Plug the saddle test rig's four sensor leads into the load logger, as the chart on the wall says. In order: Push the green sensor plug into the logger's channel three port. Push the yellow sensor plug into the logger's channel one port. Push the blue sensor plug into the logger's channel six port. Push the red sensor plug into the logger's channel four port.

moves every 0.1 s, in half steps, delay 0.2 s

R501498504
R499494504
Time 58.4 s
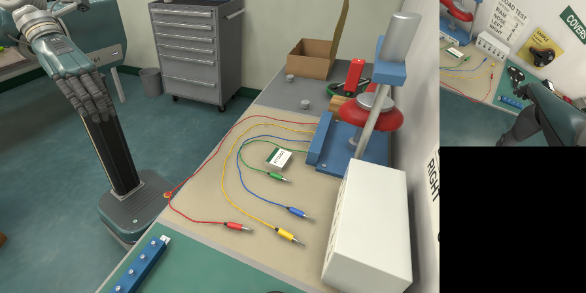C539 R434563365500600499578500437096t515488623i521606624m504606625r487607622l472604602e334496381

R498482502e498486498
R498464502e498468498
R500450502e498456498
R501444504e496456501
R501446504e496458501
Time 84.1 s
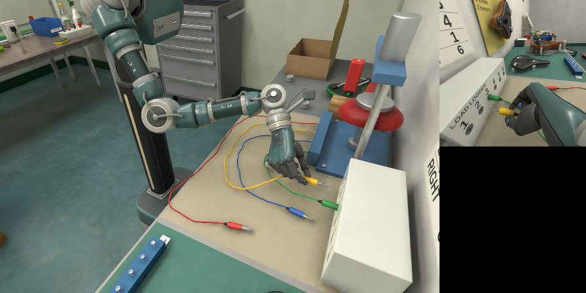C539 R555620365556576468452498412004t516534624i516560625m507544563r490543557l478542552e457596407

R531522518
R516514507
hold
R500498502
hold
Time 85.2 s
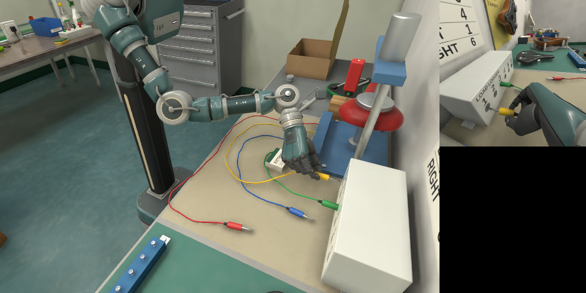C539 R565624371556576467452498413003t516534624i516560625m507544563r490543557l478542552e466593413

R514496493500496500500
hold
R502498500
hold
hold
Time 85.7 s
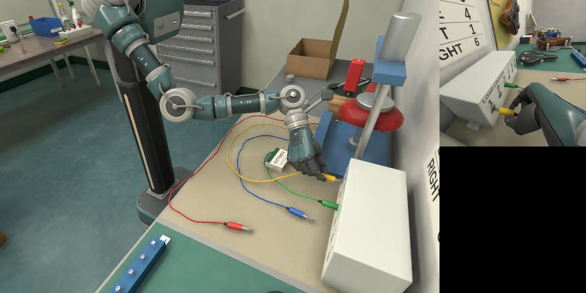C539 R568623369557576468453499412003t516534624i516560625m507544563r490543557l478542552e469591413

R502498502t501511497i501490497m499500501l501499500
R506498500t501515495i502486495
R508498500t502515495
R510496499t503518493i503482493m500501500l500500499
R514494499t504521492i504478491
R518494497t504524490i505475489m500501499
R520498497t505527488i506472487r500501499
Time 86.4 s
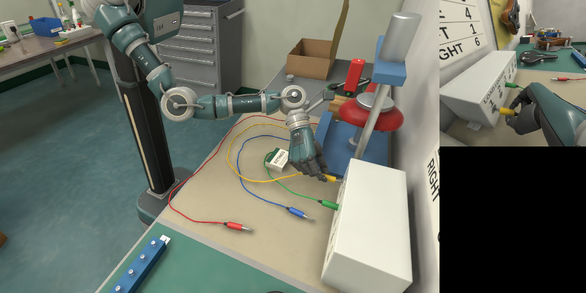C539 R569623369557576468453498412002t515535624i516560625m506544564r490543557l478541552e471590413

R522498499t505530485i506469484
R526498496t506531485i507468483
R530498494
Ri507467483
hold
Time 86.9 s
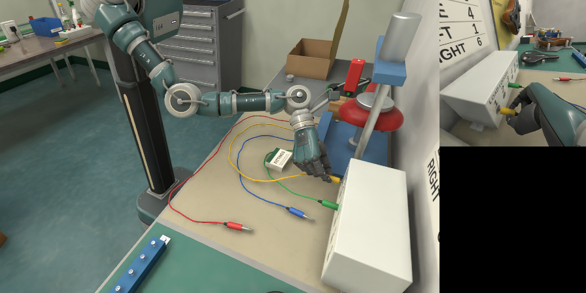C539 R572623368556576468452498412001t515537623i516560625m506545563r490543556l478541551e474587414

R512498503t505530485
hold
hold
R502498504
R494498502
R494498502
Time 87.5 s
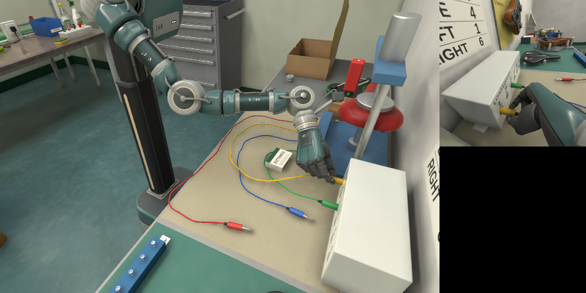C539 R573623367556576468452498412001t514537623i516560625m506545563r490543556l478541551e476586414

hold
hold
Rt503524490i505475489
Rt500508497i501491497
Rt500499500i500501500
Rt500499500i500501500
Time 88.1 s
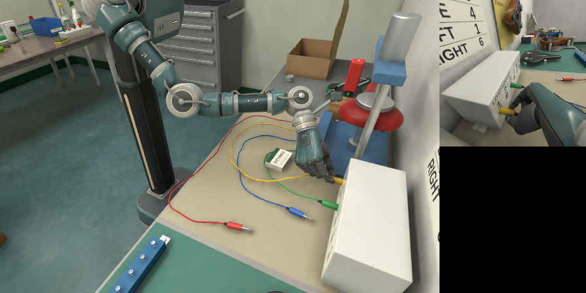C539 R573623367557576468453498412001t516536623i516560625m506545562r490543556l478541551e474588413

Rt500499500i500501500
Rt500498500i500501500
Rt500493500i500505500m500500502r500499501l500499501
Rt500492501i500507500m500501504r500500503l501498503
Ri500505500m500499505r500499505l500499504
Ri500501500m500498507r500497505l501499503
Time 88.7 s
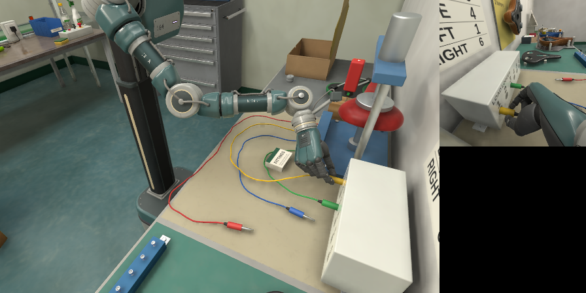C539 R573623367557576468453499412009t515531624i515565625m506545563r490543556l478541551e474588413

Rm500499505r500498506l501499506
Rr500500503
R498496502m500500502r500500503
R494490504m500500502r500500502
R488482507m500500502
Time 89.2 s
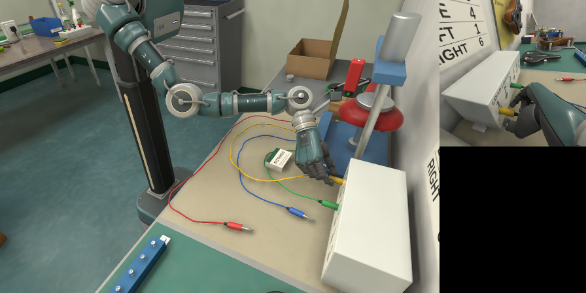C539 R573623367557576468453499412015t515526624i516568625m506544571r490541564l479539558e474588413

R474468508m500500502
R456460503500502500500e465516480
R431472486500506500500e444524471
R412492465498508498500m500500501e428528466
R401506454498510498500e418530469
